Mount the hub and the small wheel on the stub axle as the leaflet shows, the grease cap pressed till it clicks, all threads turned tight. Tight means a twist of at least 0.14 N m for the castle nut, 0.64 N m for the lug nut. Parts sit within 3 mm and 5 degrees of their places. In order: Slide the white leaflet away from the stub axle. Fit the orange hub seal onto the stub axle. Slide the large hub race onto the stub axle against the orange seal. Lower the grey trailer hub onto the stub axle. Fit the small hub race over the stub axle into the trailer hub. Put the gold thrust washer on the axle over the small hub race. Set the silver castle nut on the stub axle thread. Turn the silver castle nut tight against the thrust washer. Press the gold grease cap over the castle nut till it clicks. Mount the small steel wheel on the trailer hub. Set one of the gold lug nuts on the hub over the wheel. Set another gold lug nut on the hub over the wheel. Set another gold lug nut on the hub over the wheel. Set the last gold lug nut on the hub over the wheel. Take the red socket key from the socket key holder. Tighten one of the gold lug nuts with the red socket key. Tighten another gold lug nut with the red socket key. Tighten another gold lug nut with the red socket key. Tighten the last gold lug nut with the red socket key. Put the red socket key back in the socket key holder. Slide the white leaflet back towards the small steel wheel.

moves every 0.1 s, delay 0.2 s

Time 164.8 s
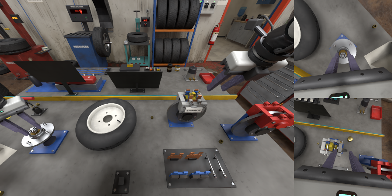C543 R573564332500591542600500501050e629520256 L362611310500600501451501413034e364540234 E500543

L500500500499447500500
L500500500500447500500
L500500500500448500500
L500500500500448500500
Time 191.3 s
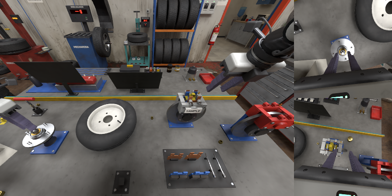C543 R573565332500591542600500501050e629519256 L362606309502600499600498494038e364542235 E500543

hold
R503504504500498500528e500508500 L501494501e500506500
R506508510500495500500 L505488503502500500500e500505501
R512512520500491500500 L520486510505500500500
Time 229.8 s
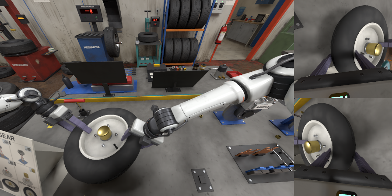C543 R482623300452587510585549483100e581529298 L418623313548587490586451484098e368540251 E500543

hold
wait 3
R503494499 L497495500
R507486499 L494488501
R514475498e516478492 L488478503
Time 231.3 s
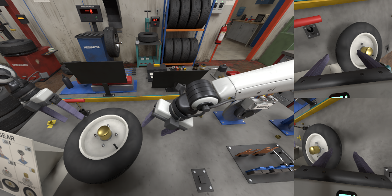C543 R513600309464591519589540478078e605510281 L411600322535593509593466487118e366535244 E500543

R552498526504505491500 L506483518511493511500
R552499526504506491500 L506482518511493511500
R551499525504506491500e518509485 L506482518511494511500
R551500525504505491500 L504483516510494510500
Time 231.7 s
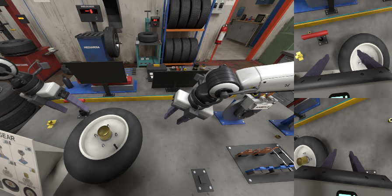C543 R533598319476594526592530474042e613510275 L413593329519595526598482492118e366533244 E500543

R552502525503505491500 L504485514508494509500
R551504525502505491500e513514490 L503489510506496506500
R550508524503505491500 L502494506504498503500
R547518522503506491500e508518497 L500498503502499502500
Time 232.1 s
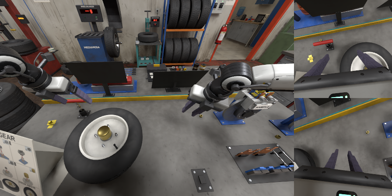C543 R556599330491594532592520467039e620514268 L415586336502592540600498499118e368531249 E500543

R544525521503506491500e505519501
R542531520503505491500e501516504
R539534519503504492500e500518505
R535535518503504492500e499521507 Le500497499
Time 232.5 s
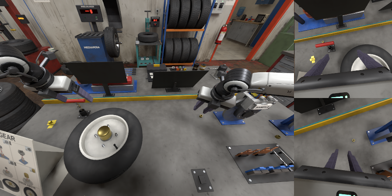C543 R576608339506593535591509460039e624522266 L415585337499591542600500501118e368530250 E500543

R531535516503505493500 L500499500
R521532515502503496500
R513529513
R507523510
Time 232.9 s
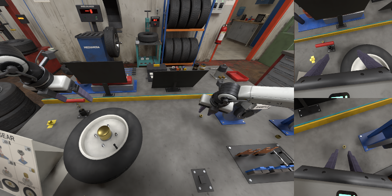C543 R592625348519591537589500455039e623531270 L415585337500591542600500501118e368529250 E500543

R503516507
R501507503
hold
hold
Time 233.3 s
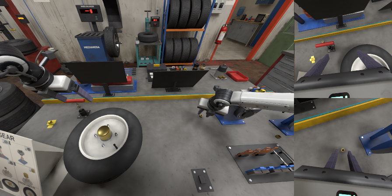C543 R594632351519591538589500455039e621535273 L416585337500591542600500501118e368529250 E500543

hold
R500500501
hold
hold
hold
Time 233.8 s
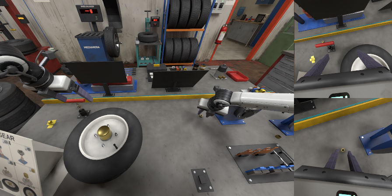C543 R594632351519591538589500455039e621535273 L416585337500591542600500501118e368529250 E500543

R500500500500502500500
R500500500500505500500
R500501501500508500500
R499502502500512500500
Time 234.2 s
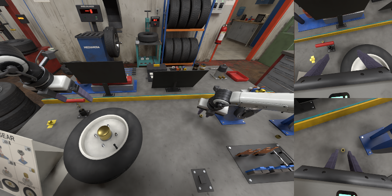C543 R594632351520591537588500453039e621535273 L416585337500591542600500501118e368529250 E500543

R499502502500515500500
R500503501500516499500e487501514
R500503501500515499500
R500503502500513500500
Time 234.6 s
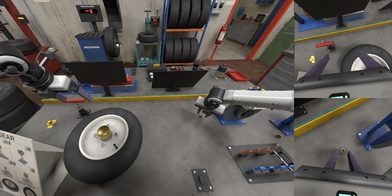C543 R594634352528591532575500434039e616536279 L416586337500591542600500501118e368529250 E500543

R503511503500508500500
R505516506
R505517505
R504512504
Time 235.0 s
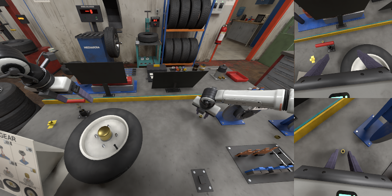C543 R595638353532590528566500425039e612540282 L416586337500591542600500501118e368529250 E500543

R502506502
R501501501500500500500
hold
hold
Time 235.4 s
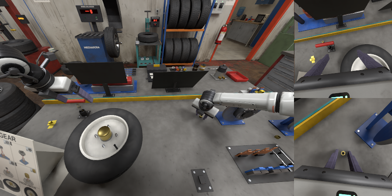C543 R596642355532590528566500425039e611541283 L416586337500591542600500501118e368529250 E500543

hold
R500500500500500500461
hold
hold
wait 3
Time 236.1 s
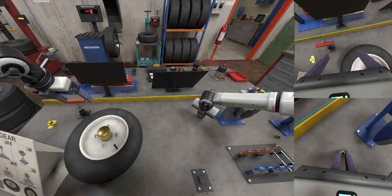C543 R596642355532590528566500425016e611541283 L416586337500591542600500501118e368529250 E500543

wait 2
R499494499e504501497 Le500506500
R497486498e506497495
R494474496e506489496
R488466494500499500500e505483495
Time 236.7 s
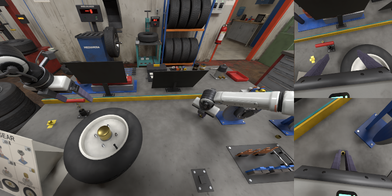C543 R596638354532590528566500425016e612540282 L415585337500591542600500500118e368528250 E500543

R479472491500492500500e505486495
R470482490499485500500e503489496
R464488490499483500500
R461491488500482500500
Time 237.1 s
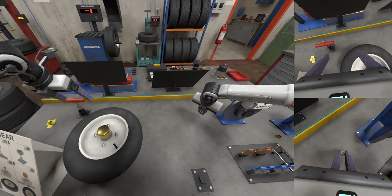C543 R589626351529590531573500431016e615534280 L416584337500591542600500500118e368529250 E500543

R460490488500482500500
R460491488500482500500
R460492488499482501500e494493505
R460492488499482501500e494492505
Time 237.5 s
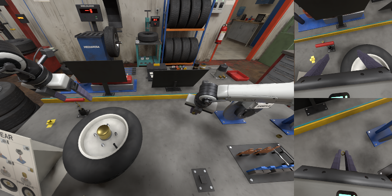C543 R569620345519590539590499457016e614530280 L416583337500591542600500501118e368529250 E500543

R460491488500481500500e492493506
R460491488500481500500e492495506
R461491488500482500500e491496507
R460491487500482501500e490494507
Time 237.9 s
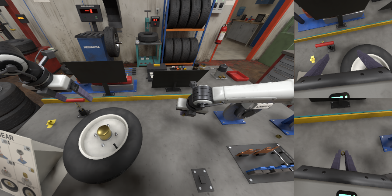C543 R552617340507591542599499484016e610528283 L416584337500591542600500501118e368529250 E500543

R460492486500482501500e487492508
R460491487500482500500e486494509
R460491487499482500500e486496509
R460492486499482500500e485495509
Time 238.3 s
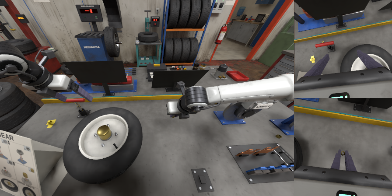C543 R536614335497590543600500508016e606526286 L416584337500591542600500501118e368529250 E500543

R460491486500481500500e483494509
R460490486500482501500e484493508
R460491486500482501500
R461492486500482500500
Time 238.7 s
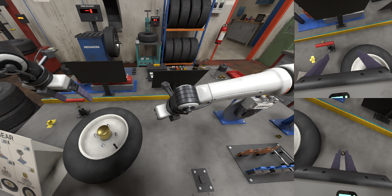C543 R516609328484591539592500539016e597522291 L416584337500591542600500501118e368529250 E500543

R461491486500482500500
R461491486500482500500
R461491486500482501500e477496507
R461491485499481501500e477495506
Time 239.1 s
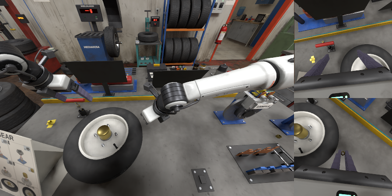C543 R498605321474591533578499563016e587521295 L416584337500591542600500501118e368529250 E500543

R461491485500481500500
R461491485500482500500
R461491485500482501500
R462492485500482501500
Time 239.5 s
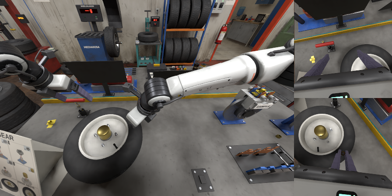C543 R481601315466591524557499582016e576520298 L416584337499591542600500501118e368529250 E500543

R465494486500483500500
R469498488500484500500
R478511492500489501500
R488522496500495501500
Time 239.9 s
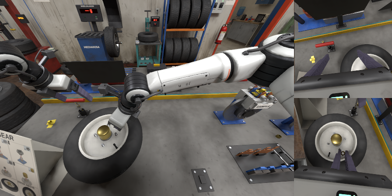C543 R467599309461591515536500593016e568521299 L416584337499591542600500501118e368529250 E500543

R495522498e494510502
R499516499e497506501
R500508500e498501500
Re499500500
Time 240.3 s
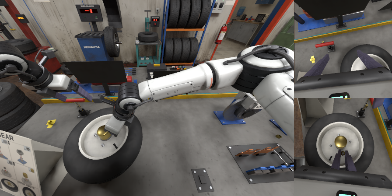C543 R462607307460591512529500596016e562526300 L416584337500591542600500500118e368529250 E500543

hold
hold
hold
hold
hold
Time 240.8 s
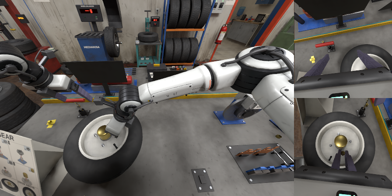C543 R462608307460591512529500596016e562527301 L416584337500591542600500501118e368529250 E500543

R500502500
R500504500
R500505501
R500505501
R499505501
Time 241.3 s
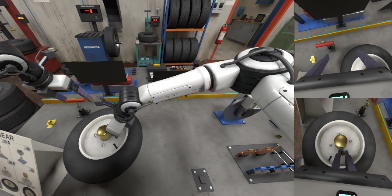C543 R462609307460591512529500596016e561527301 L416584337500591542600500501118e368529250 E500543

R499505500
R500506500
R501506500
R500506500
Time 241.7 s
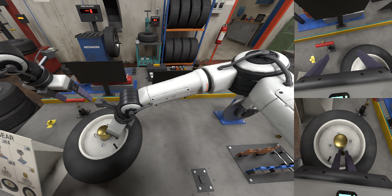C543 R462612308460591512529500596016e561529301 L416584337500591542600500501118e368529250 E500543

R500504500
R500500500
hold
hold
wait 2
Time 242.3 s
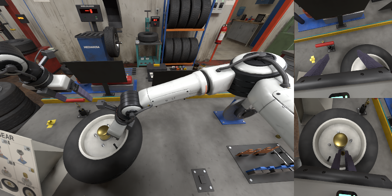C543 R462613308459591512529500596016e561530301 L416584337500591542600500501118e368529250 E500543

hold
R500500500500500500511
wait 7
R500493500
R501484500
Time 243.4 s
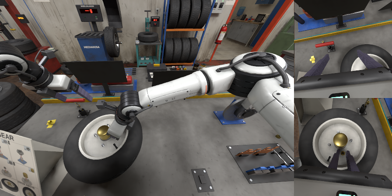C543 R462613308459591512529500596027e561530301 L416584337500591542600500501118e368529250 E500543

R504472500
R510465500500501500513
R527475501500508500500
R544491502499514500500
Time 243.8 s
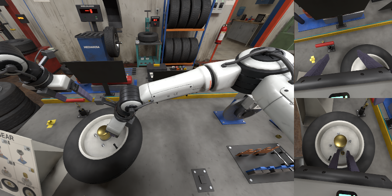C543 R463606308459590513529500596027e563526300 L416584337500591542600500500118e368529250 E500543

R553501503499516500500e542491491
R555505503500517499500e543491488
R555506502500517499500e543496486
R556506502500516499500e544500483
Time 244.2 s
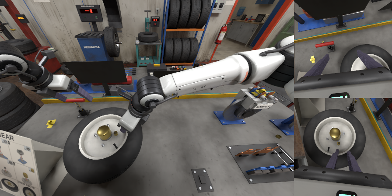C543 R480600309462590519545500589040e578520297 L416584337500591542600500500118e368529250 E500543

R557506503500516500500e544501479
R556507503499516500500
R555506502499516499500
R556506502500516499500
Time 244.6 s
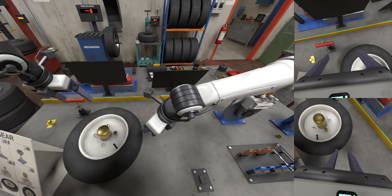C543 R504602310468590528567500575040e598519290 L416584337500591542600500500118e368529250 E500543

R557506502500516499500e540507465
R556506502500517499500e537508463
R556506502500517499500e533509460
R556506502499516499500
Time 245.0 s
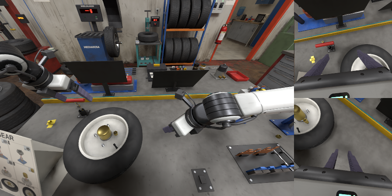C543 R529605310476590535583501556040e617523275 L416584337500591542600500500118e368529250 E500543

R556505502500516499500
R557505501500516499500
R557505501500516499500
R557504502500517499500
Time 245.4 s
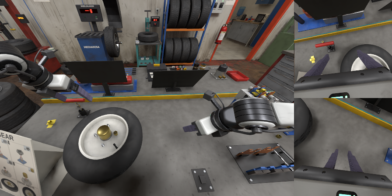C543 R554607311485591540594500534040e631529256 L416584337500591542600500500118e368529250 E500543

R557503502500517499500
R557502501500516500500
R557502501500516500500
R557501501500516499500
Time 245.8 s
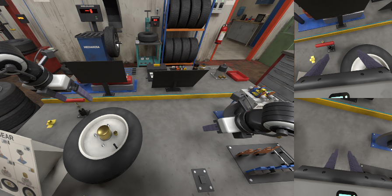C543 R583609312497591542600500506040e639538230 L416584337500591542600500500118e368529250 E500543

R557500501500517499500
R557500501500517499500e498511478
R557501500500516499500
R556502500500516500500
